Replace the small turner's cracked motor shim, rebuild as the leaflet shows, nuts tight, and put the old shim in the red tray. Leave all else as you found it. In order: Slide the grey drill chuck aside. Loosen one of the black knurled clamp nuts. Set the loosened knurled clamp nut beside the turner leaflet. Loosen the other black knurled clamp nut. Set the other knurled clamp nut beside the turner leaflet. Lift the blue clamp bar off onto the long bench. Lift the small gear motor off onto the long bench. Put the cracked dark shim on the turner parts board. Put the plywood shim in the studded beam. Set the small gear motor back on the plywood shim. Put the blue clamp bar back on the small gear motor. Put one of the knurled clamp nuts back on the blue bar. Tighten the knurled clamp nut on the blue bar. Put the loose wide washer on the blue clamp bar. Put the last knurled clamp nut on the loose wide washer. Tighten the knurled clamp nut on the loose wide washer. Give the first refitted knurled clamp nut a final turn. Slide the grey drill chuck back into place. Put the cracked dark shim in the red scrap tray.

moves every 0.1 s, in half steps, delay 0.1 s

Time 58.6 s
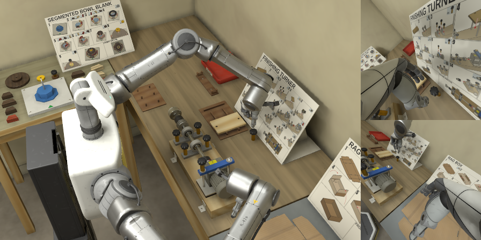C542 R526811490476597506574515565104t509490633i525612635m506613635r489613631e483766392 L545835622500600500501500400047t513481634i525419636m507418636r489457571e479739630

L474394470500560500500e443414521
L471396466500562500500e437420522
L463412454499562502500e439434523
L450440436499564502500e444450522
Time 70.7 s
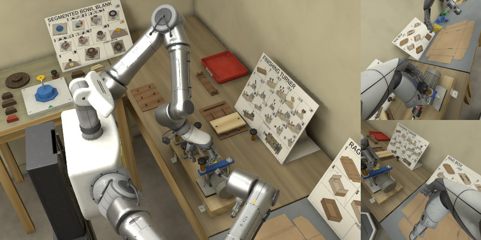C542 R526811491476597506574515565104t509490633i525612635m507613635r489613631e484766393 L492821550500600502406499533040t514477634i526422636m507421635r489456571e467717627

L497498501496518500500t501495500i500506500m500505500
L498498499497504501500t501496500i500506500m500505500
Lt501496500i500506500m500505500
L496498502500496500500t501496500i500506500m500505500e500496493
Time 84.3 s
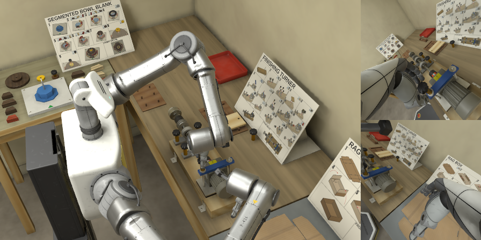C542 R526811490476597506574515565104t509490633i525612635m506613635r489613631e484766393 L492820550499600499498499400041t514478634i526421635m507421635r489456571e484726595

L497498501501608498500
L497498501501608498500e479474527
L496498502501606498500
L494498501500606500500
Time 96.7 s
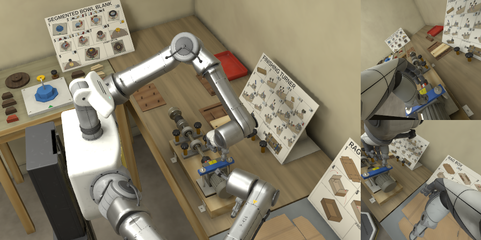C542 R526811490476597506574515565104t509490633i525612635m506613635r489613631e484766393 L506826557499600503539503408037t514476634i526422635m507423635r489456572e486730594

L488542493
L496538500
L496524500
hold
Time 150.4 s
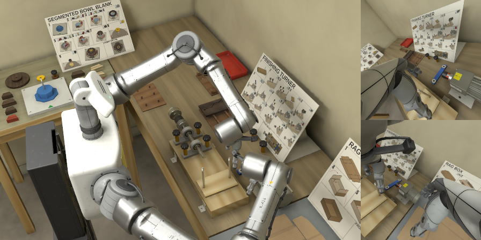C542 R543812514477596516581510558091t510497634i525605636m506605635r488605631e506777412 L527823557507599492487493401099t509506634i526391636m507391636r489457571e486732603

R538500561508510498500t500499500r500501500 L545496507494536491500t500499500m500501500
R538502561508510498500 L545496507494538491500e494500522
R538506561508508498500 L545498507494538491500i500501500
R533520553508508498500 L544500506494538491500m500501500
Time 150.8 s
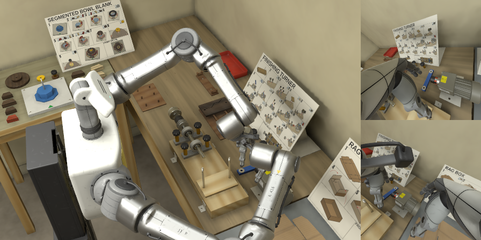C542 R552812529478595523584506553093t510497634i525606636m506605635r488606631e513780423 L538823558508598485458489410097t510505634i526393636m507392636r489457571e484731608

R527538544508510498500 L541506506495536490500
R523552535508510498500 L537510504495536490500
R517560529508510498500 L533518504495536490500
R512566522507510500500 L528524503496536488500
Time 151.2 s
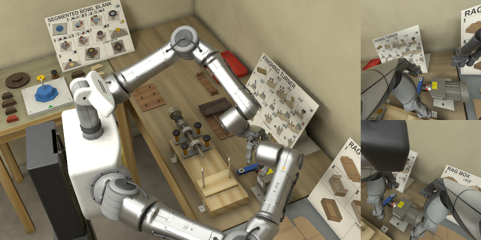C542 R558823537480594529588503548093t510497634i525606636m506605635r488606631e516787429 L547826558509597479435490424096t510505634i526393636m507393636r489457571e484735614

R510568518507508500500 L523530505494536487500
R507568516507508500500 L520536505495536485500
R505566515507508500500 L517542506495534485500
R506558513506508499500 L515542502495534485500
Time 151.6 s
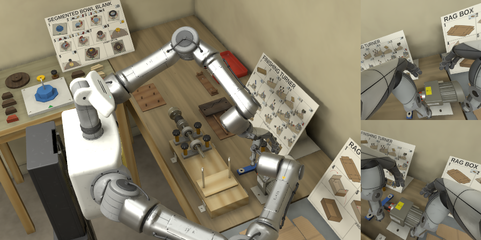C542 R561837541482592535590502543093t510497634i525606636m506605635r488606631e515796431 L552833559512596474417495444096t510505634i526393636m507393636r489457571e484740621

R505550510506506499500 L512540503496532488500
R504538509 L508530502496524491500
R500528507503504499500 L503520502495516492500
R501514503 L499510502498508496500
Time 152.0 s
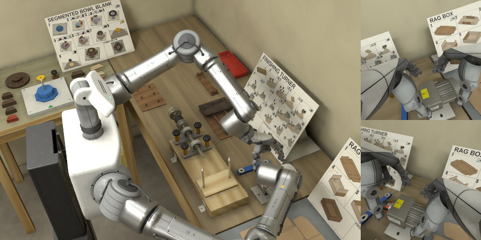C542 R562845543483591538591500541093t510497634i525606636m506605635r488606631e514801432 L555839559513594470409499459096t510505634i526393636m507393636r489457571e484746625

hold
R497498501
hold
hold
hold
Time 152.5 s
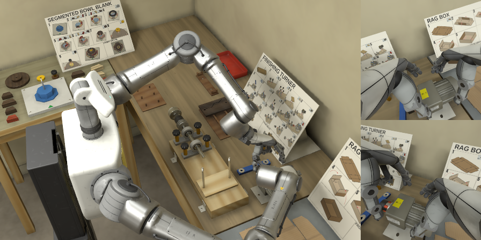C542 R562847543483591539592500539093t510497634i525606636m506605635r488606631e514802432 L555840559513594469408500461096t510505634i526393636m507393636r489457571e484747626

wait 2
R494496501
hold
R497498501
hold
R499506502 L497508501
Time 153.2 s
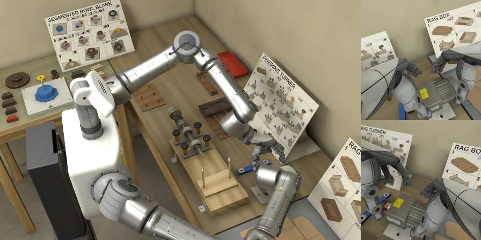C542 R562846543483591539592500539093t510497634i525606636m506605635r488606631e514802432 L555840559513594469408500461096t510505634i526393636m507393636r489457571e484747626

R499520502 L499522502
R499534502 L499534502
R497538501 L499538502498502499500
R497536501 L499536502
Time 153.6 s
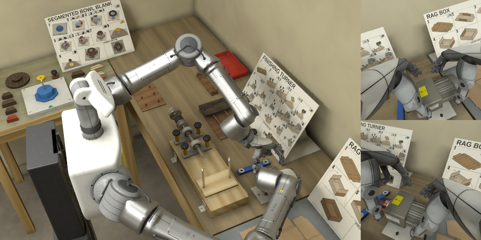C542 R562854543483591539592500539093t510497634i525606636m506605635r488606631e513805433 L555848559513594468408499462096t510505634i526393636m507393636r489457571e485751625

R497536501 L497536501e511526490
R497534501 L497532501
R497528501 L497530501
R497520501 L496522502
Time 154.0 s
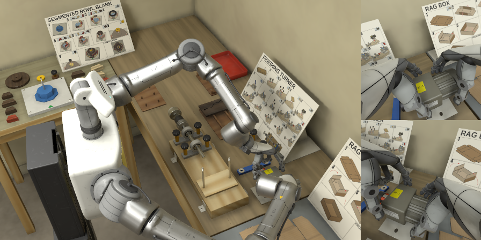C542 R562860543483591539592500539093t510497634i525606636m506605635r488606631e512809433 L555854559513594468408500462096t510505634i526393636m507393636r489457571e487756624

hold
hold
hold
R497498501t501503500i500497500m500497500r500496500 L497498501t501496500i500503500m500503500
Rt501505500i500496500m500495500r500495500 Lt501495500i500504500m500504500
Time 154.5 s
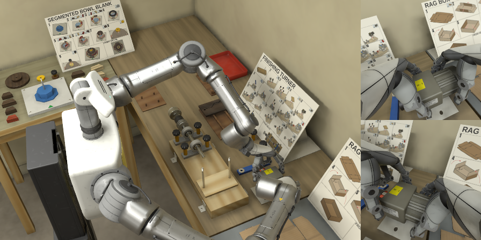C542 R562861543483591539592500539093t510497634i525605636m506605635r488606631e512809433 L555855559513594468408500462095t510505634i526394636m507393636r489457571e487757624

Ri500496500m500495500r500495500 Lt501495500i500504500m500504500
Rt501505500i500496500m500495500r500495500 Lt501495500i500504500m500505500
Rt501505500i500496500m500495500r500495500 Lt501494500i500504500m500505500
Rt501505500i500496500m500495500r500495500 Lt501495500i500504500m500505500
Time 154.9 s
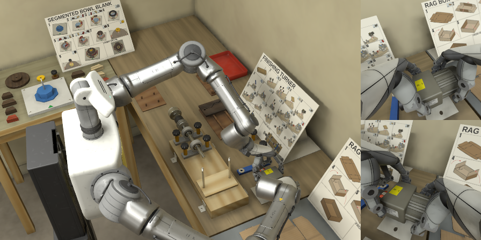C542 R562861543483591539592500539078t511504634i525599636m506597635r488598631e512809433 L555856559513594468408500462081t511497634i526400636m507400636r489457571e487757624

Rt501505500i500496500m500495500r500495500 Lt501495500i500504500m500505500
Rt500501500i500496500m500495500r500495500 Lt500499500i500504500m500505500
Rt500499500i500496500m500495500r500495500 Lt501483500i499507500m500507499r500500499
Rt500501500i500501500m501500500 Lt502464496i499515500m500515498r500500497
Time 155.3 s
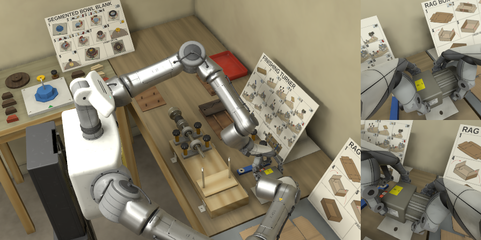C542 R562861543483591539592500539072t511506634i525595636m506593635r488593631e512809433 L555856559513594468408500462077t511496634i526403635m507403636r489457571e487757624

Rt501520499i500492500m500496499 Lt504450490i498522499m499522496
Rt503538495i499482499m500491498r500496500 Lt504452490i499523499r500500497
Rt504548489i498474497m500486497r500493500 Lt504451489i498525498m499524495r500500497
Rt504546490 Lt504452488r500500497
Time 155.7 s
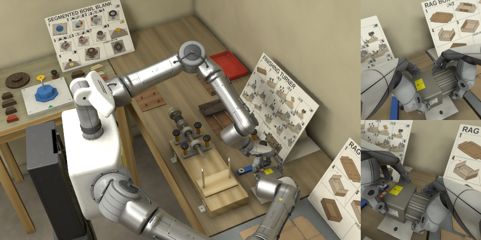C542 R562862543483591539592500539068t512509634i525594636m506593635r488592631e512809433 L555856559513594468408500462074t511493634i526403635m507403635r489457567e487757624

Rt504547488i498473496m500484497 Lt504452488r500499497
Rt504547488 Lt504452488r500499497
Rt504547488 Lt504452489r500499497
Rt504547488 Lt504452489r500499497
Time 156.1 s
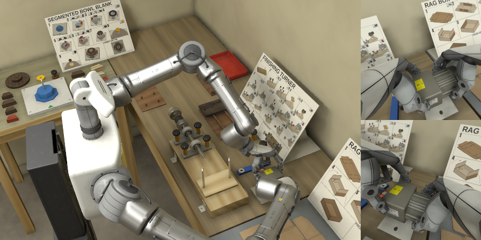C542 R562862543483591539592500539068t512509634i524593635m507592635r488592631e512809433 L555856559513594468408500462074t511493634i525403635m507403635r489456563e487757624

Rt504547488 Lt504452489
R497488501t504547488 L499490502t504452489r500499498
R499472502t504547488 L499474502t504452489r500498499
R499458502t504547488 L499460502t504451489
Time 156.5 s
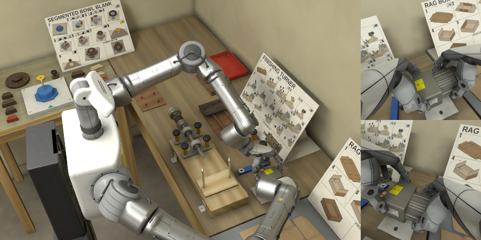C542 R562861543483591538592500539068t512509634i524593635m507592635r488592632e512809433 L555855559512594468408499462074t511493634i525403635m507403635r489454560e487756624

R494448501t504547488 L494450501t503452489
R491450499t504547488r501493499 L490452501t503452489
Rt504547488 Lt503452489
Rt504547488i500473496 Lt504451489
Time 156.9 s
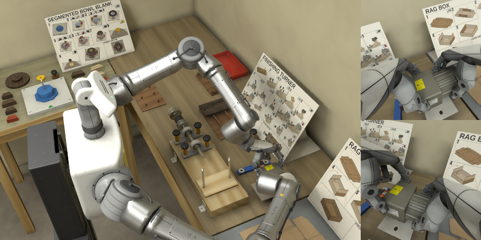C542 R562854543483591539592500539068t512509634i524593635m506592635r489591631e513805432 L555848559513594468408500462074t511493634i525403635m506403635r489453560e485751625

R498492499t504547488 Lt504451489
Rt504548488 Lt504451489
R496476500t504548488i498474497 L494478501501500498500t504451489
R493456500t504548488 L493454500t504451489
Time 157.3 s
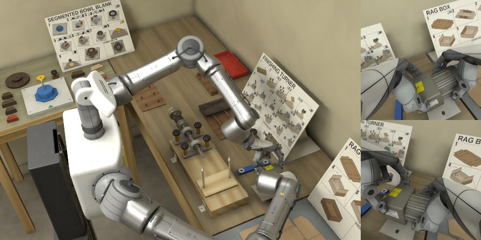C542 R563854543483591539592500539068t512508634i526592635m506593635r489591631e513805432 L556848559513594468408499461074t511493634i525403635m506403635r489453560e485751625

R494430501t504548488 L493430500t504451489
R494412501t504548488 L493412500t504451489
R496400500t504548488 L494402501t504451489
R496396500t504548488 L496398500t504451489e477446503
